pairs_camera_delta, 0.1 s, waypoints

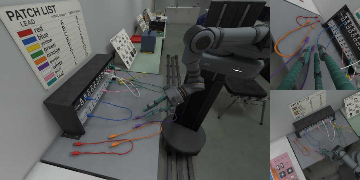R 64 119 670, -85 50 14, -47 -61 -64, 30. Base. Camera 576, -1 -77 -63

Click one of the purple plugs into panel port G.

position x=-23 y=+9 z=+8 rotation rx=+0.2 ry=+0.4 rz=-0.2 | base forward=+0 left=+0 turn_left=+0.0
